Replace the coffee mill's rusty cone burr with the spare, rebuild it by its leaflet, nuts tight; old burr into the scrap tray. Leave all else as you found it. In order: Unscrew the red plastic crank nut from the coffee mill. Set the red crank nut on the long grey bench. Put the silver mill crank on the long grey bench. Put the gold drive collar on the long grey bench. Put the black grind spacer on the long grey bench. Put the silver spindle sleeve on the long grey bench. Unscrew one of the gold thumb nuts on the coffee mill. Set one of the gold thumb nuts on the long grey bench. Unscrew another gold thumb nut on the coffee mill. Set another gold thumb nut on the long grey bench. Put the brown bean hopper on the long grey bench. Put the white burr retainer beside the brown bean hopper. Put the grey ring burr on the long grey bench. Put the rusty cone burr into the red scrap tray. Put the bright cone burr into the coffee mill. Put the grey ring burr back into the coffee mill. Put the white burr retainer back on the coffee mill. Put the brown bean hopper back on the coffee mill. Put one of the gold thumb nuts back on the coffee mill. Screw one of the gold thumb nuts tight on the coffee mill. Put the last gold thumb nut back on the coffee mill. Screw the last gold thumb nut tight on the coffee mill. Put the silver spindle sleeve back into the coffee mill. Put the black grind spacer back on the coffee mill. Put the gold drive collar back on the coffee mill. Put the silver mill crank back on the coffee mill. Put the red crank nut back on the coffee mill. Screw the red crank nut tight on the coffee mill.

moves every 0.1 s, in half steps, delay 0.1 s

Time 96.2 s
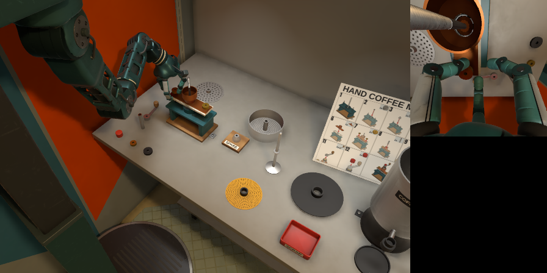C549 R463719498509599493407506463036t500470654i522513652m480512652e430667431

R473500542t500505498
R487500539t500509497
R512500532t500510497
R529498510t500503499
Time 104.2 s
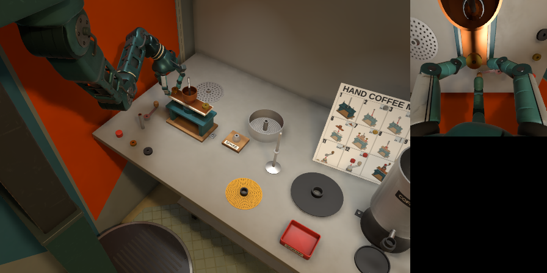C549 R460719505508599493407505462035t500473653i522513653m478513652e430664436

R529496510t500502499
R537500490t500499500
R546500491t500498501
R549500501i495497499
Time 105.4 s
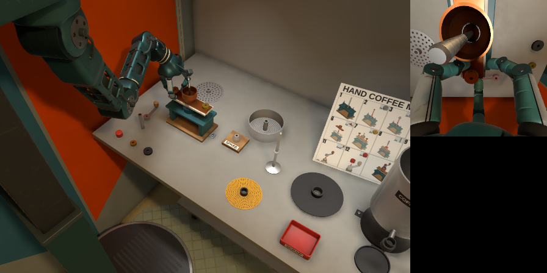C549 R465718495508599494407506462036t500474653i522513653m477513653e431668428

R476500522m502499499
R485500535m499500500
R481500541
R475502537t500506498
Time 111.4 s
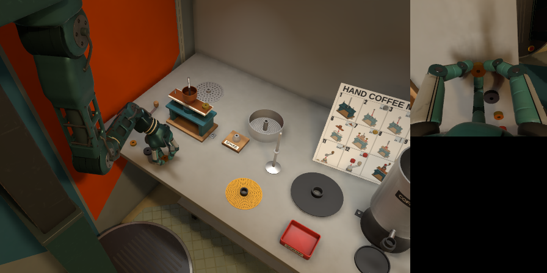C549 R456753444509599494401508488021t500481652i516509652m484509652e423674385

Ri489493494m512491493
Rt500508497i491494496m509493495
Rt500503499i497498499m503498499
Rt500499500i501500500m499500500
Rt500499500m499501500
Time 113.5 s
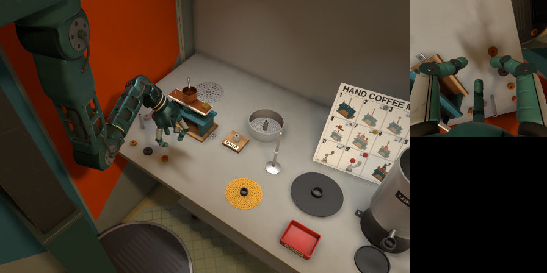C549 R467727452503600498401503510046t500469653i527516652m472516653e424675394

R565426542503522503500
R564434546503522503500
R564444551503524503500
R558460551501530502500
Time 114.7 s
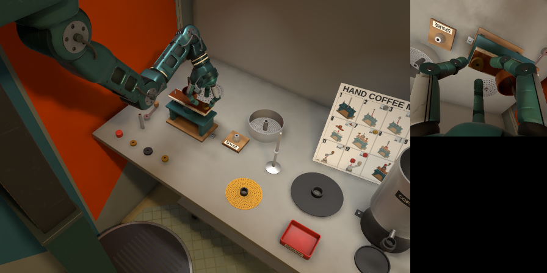C549 R495713478500600500433500574046t500469653i527516652m473516653e449661435

R501520504502536499500
R501526502502526499500
R500530500500516500500
R499520498
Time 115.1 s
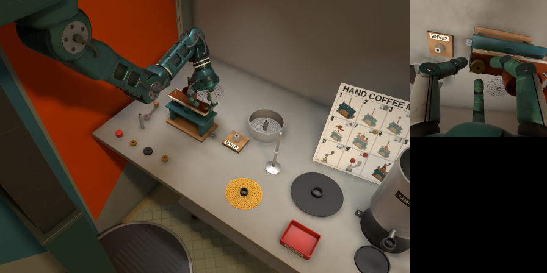C549 R495718478500600500449500586046t500469653i527516652m473516653e451659438

R500506500500502500500
hold
hold
Rt500505500i496498500m505497500
hold
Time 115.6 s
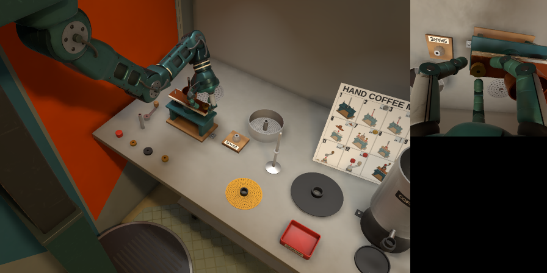C549 R495719478500600500450500587044t500470653i526515652m474515653e451659438

Rt500505500i496498500m505497500
Rt500505500i496498500m505497500
Rt500505500i496498500m505497500
Rt500505500i496498500m505497500
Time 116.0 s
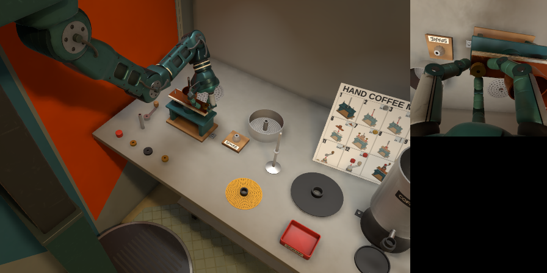C549 R495719478500600500450500587030t500477653i521512652m480511653e451659438

Rt500505500i496498500m505497500
Rt500503500i496498500m503498499
Rt500500499i496498500m501499499
Ri496497500
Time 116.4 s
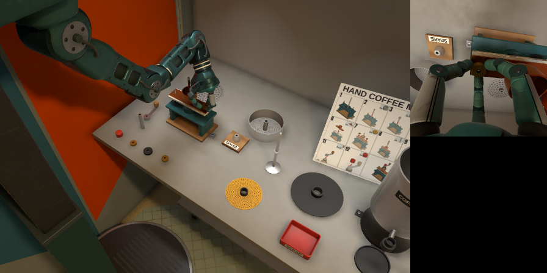C549 R495719478500600500450500587024t500479653i517510653m482510653e451659438

Rt500508497i493496497m510494496
Rt500520491i480488487m524486486
Rt500525488i474485481m530483480
hold
R500500500500486500500
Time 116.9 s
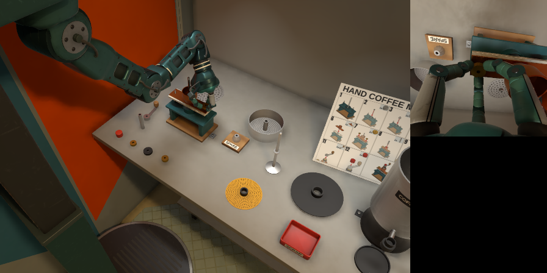C549 R495719478500600500450500587020t500482652i515509652m484509653e451659438

R500500500500464500500
R500498500500448500500
R500500500500444500500
R500500500500444500500
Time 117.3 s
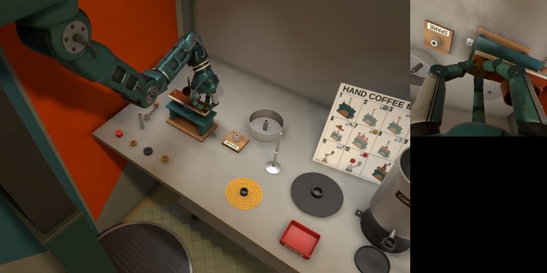C549 R495719478500600500424500565020t500482652i515509652m484509653e448662434

R500500500500442500500
R500500500502442499500
R500500500502444499500
R500500500500456500500
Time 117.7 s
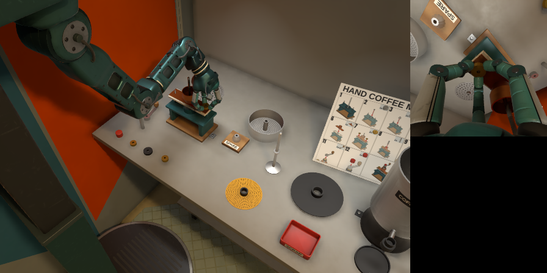C549 R495719478500600500404500526020t500482652i515509652m484509653e444667427

hold
R500500500500496500500
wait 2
Rt500512495i486492493m515491492
Rt500501500i499500500m501500500
Rt500499500i501500500m499500500
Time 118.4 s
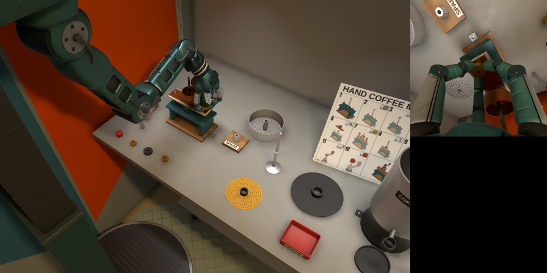C549 R495719478500600500402500518023t500480653i517510653m482510653e443667426

Rt500499500i501501500m499501500
Rt500498499i501501499m499501499
Rt500498499i502501499m498501499
Rt500495500i505503500m495503500
Rt500496500i504502500m496502500
hold
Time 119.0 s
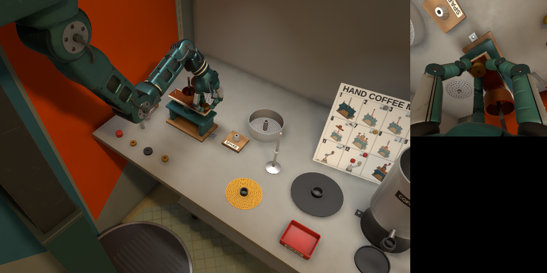C549 R495719478500600500402500518033t500475652i521512652m478513653e443667426

Ri501501500
R498500501500514500500
R498500501500540500500
R501498502500558500500
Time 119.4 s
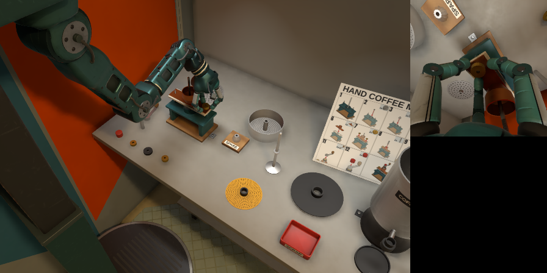C549 R495719478500600500405500531035t500474652i522513652m477513653e444666428

R503500501500564500500
R509500512500550500500
R521498533500524500500
R521496528
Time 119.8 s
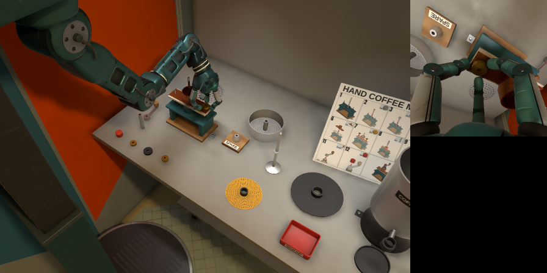C549 R497719482500600500421500562037t500474652i524514653m477513653e449661436

R513498495
R513500472i495497499
R522500462i493496498
R519500461i491495498
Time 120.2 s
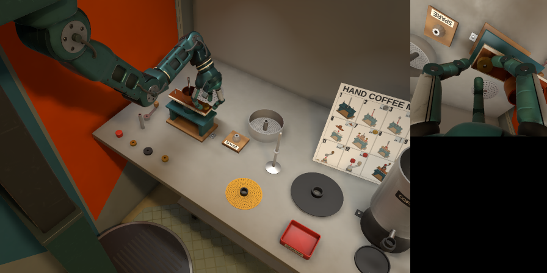C549 R499719478500600500422500562040t500474652i529517654m477513653e450661434

R500500461i489494497
R479500478i492495498
R466500500i499500500
R459500511i502501501
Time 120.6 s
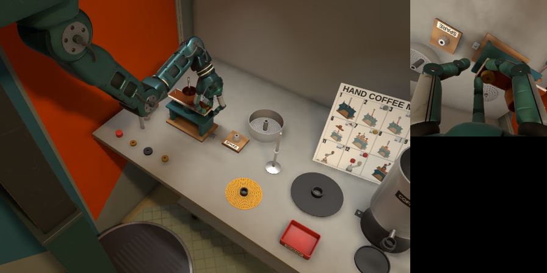C549 R498719474501600501422500562035t500474652i519511652m475515653e447665429

R451502501i503502501m503498499
R458502501m507496498
R468500518m508495498
R492498531
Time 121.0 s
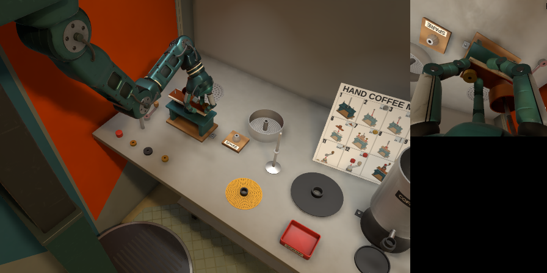C549 R489719476500600500421500562034t500474652i522513653m478513652e443666430

R518500530m501500500
R528502530m499501500
R525500544502498499500
R524500540t500507499
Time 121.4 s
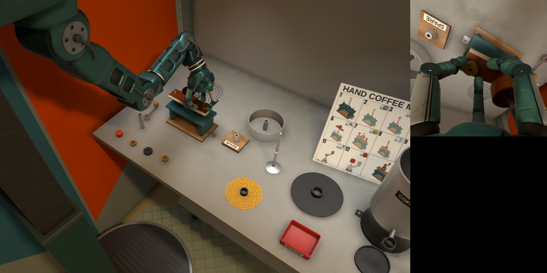C549 R493719482500600500422500562039t500467654i522513653m478512652e447661436

R531500520t500509498
R529500491t500507498
R516498468t500501499
R512498459t500498500
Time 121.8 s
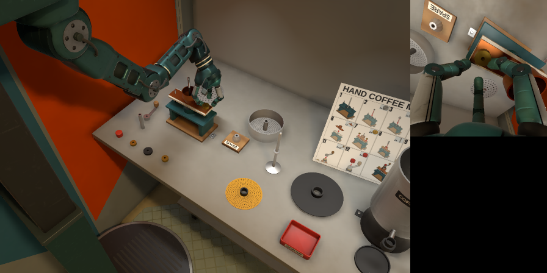C549 R498719483500600501421500561035t500477652i525514653m478513652e450660437

R524500455
R522500462i493496498
R501500463i492495497
R477502479
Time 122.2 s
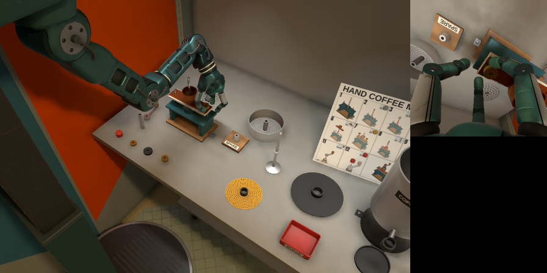C549 R500719474500600500421500562035t500474652i522513652m478513652e449663431

R464502501i499500499
R459500511i501501500
R449502502i501501501
R456502502m507496498
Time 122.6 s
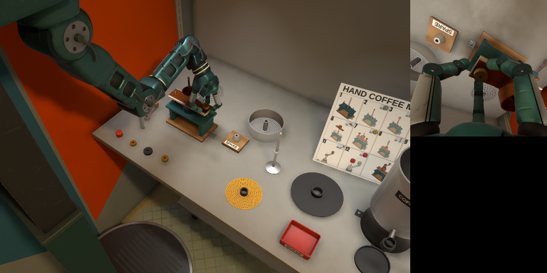C549 R493719475501600501421500562039t500474652i522513652m472516654e444666429

R470500518m508495498
R492498531
R518500530m501500500
R528500530m499501500
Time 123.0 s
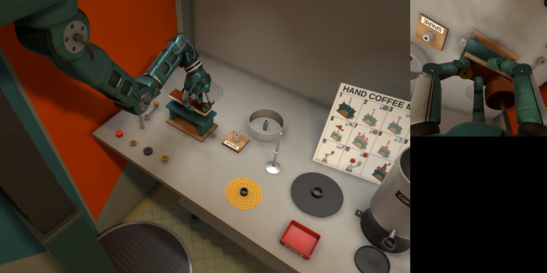C549 R490719478500600499422501562035t500472653i522513652m479512652e445664432

R525500544
R524502540t500507499
R531500520t500509498
R529498491t500507499
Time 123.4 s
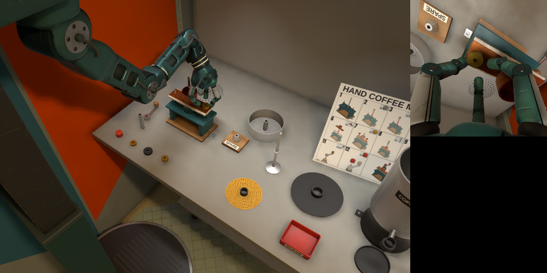C549 R497719485500600500421500562035t500474653i522513652m478513652e449659439

R516498468t500501500
R512498459t500498500
R524500455
R522500462i493496498
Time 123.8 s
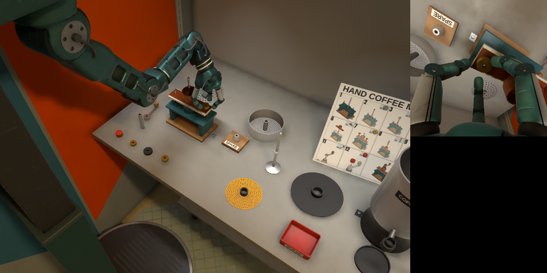C549 R499718478500600500421500562039t500475652i528516654m478513652e450661434

R502502465i492495497
R477502479i495497498
R464500501i499500500
R459498509
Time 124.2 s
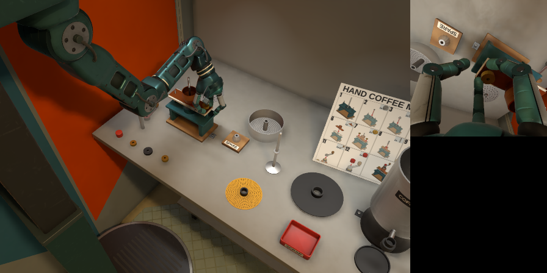C549 R498718474501600501422500562036t500474652i521512652m475515653e447665430

R451502501i501501500
R456502502i501501500m507496498
R468500518m509495498
R492498531
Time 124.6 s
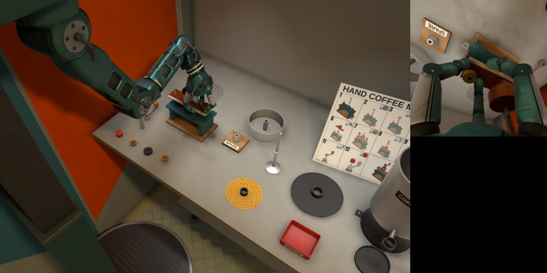C549 R489719476501600500421500562035t500474652i522513652m478513652e443666430

R520500531m501500500
R529502532
R525500544
R523500538t500507498m499501500
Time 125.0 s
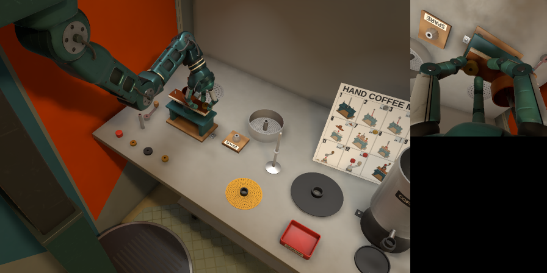C549 R494719482500600500422500562039t500467654i522513652m479512652e447661436

R530500518t500509498
R529498491t500507498
R514498469t500501500
R513498461t500498500
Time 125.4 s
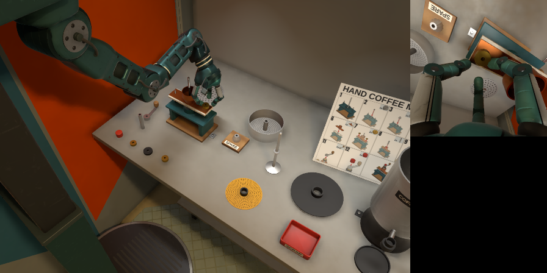C549 R498718483500600500421500561035t500477652i525514653m478513652e450660437

R524500457t500498501
R522500462i493496499
R499502464i491495498
R477502479
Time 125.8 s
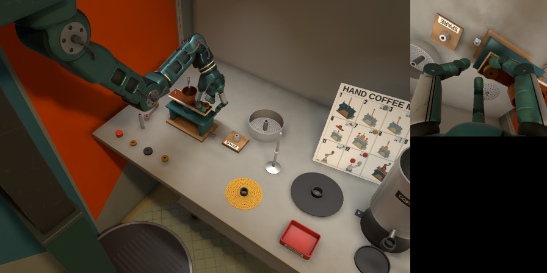C549 R500718474500600500421500562035t500474652i523513653m478513652e449663431

R466500500i499500499
R459498509i501501500
R451502501
R456502502m507496499
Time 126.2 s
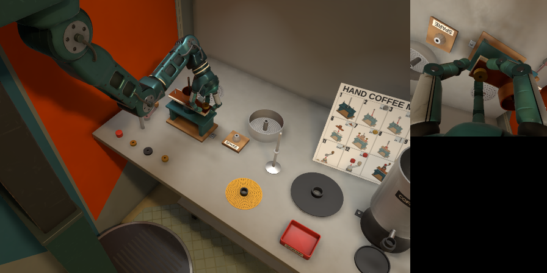C549 R493718475501600501421500562039t500474653i522513652m471516654e445666429

R468500518m509495498
R492498531
R519500529m501500499
R529502532m499501500
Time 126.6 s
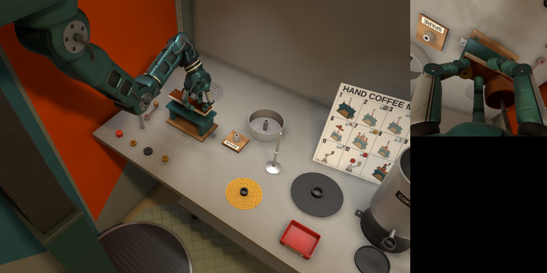C549 R490718478500600499421501562034t500473653i522513652m480512652e445664432

R526500546
R523500538
R530500518t500509497
R530500501
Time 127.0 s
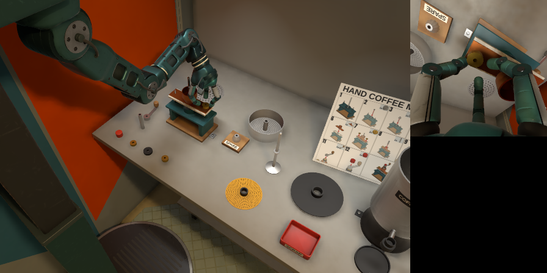C549 R497719485500600500421500561034t500474652i522513652m478512652e449659439

R515498494t500501499
Rt500499500
R503500497t500498501
hold
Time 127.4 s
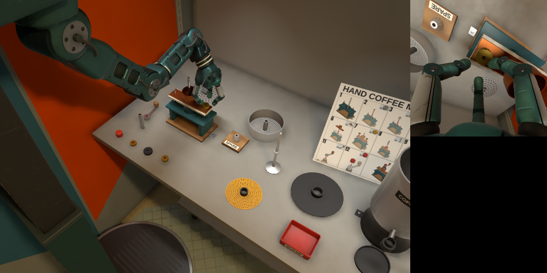C549 R498718485500600500421500561035t500475652i523514653m478512652e450658439

R502500489
R501498470
R508500459i498499499
R524500455i496497499
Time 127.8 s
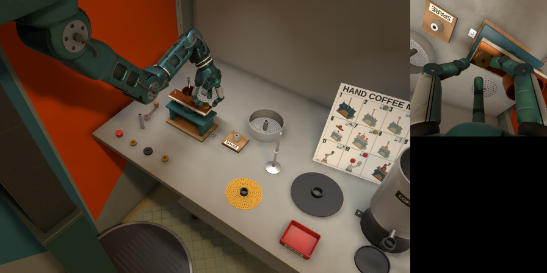C549 R498718481500600500421500562039t500474652i528516654m478513652e449661435

R521500460i492495498
R499500464i490494497
R477502479i494497498
R465500503i500500501
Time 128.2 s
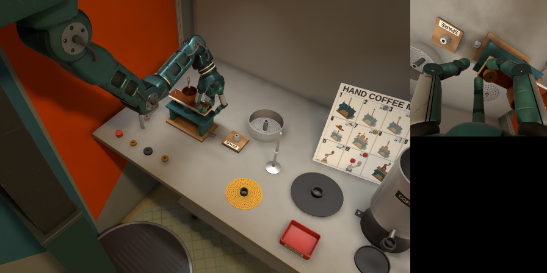C549 R499718473500600500421500562033t500474652i520512651m478513652e447664430

R459500511i502501501
R449502502
R456502502
R470500518m508496498
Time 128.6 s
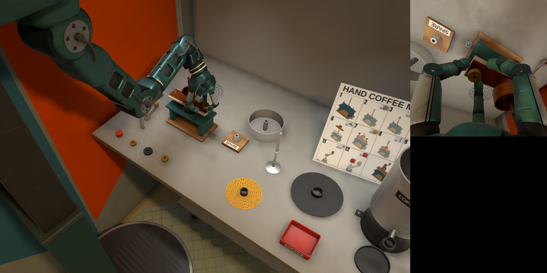C549 R491718475501600500421500562037t500474652i522513652m475515653e444666429

R492498531
R518500530m501499500
R528502530m499500500
R525500544
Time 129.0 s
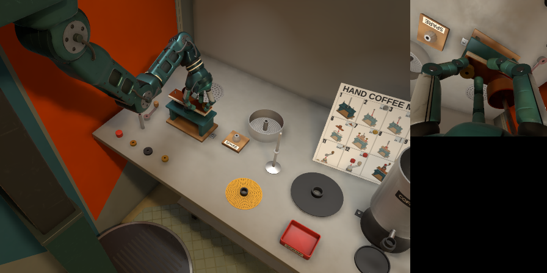C549 R492718480500600499422501562038t500468654i522513653m479512652e446663434

R523500538t500507498
R531500520t500509498
R529500493t500507498
R516498468t500501500
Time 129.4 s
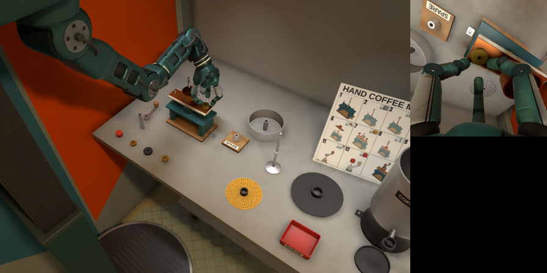C549 R498718484500600500421500561033t500476652i522513653m478513652e450659438

R512498459t500499500
R524500455t500498501
R521500460
R501500463t500499500i492495497
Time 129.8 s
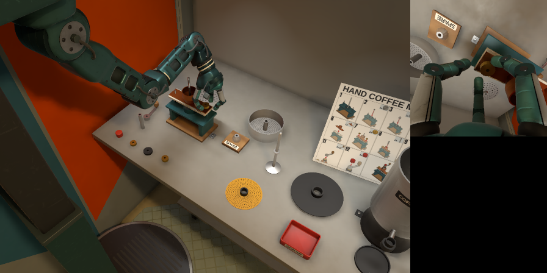C549 R501718476500600500421500562037t500474653i526515654m478513652e450662433

R477502479i495497498
R465500503i499499500
R459500511
R453502500
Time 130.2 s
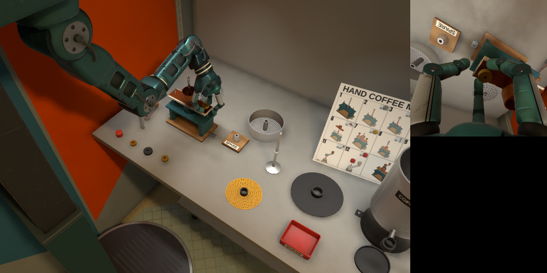C549 R495718475501600501421500562039t500474652i522512652m472516654e446665430

R460502500i501500500m506496498
R473500519m507496498
R495500532
R518500530m501500500
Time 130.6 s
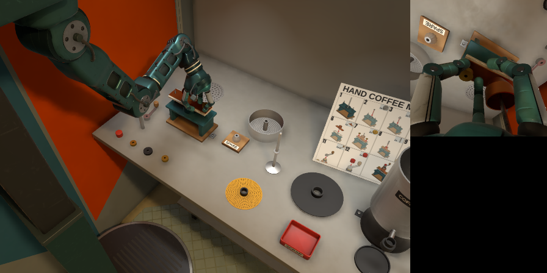C549 R489718478500600500421500562035t500473652i522513652m479512652e444665431

R526500531
R522500541t500504499
R520502535t500508498
R529502515t500509498m499501500
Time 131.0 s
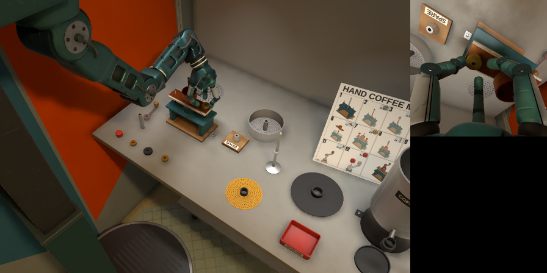C549 R495718484500600500421500562036t500472653i522513652m479512652e448660438

R530498489
R516498468t500500501
R511500462t500498500
R523500459t500498500
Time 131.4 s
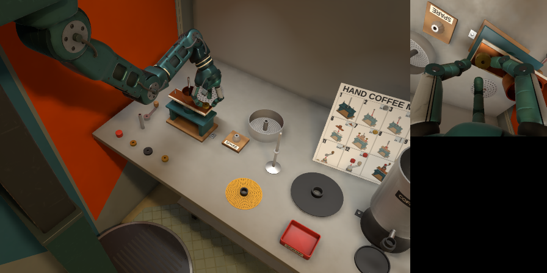C549 R498718480500600500421500561039t500476652i528516654m478513652e449661435

R519500465i493496498
R499502468i492495498
R475502479
R466500500i499500500
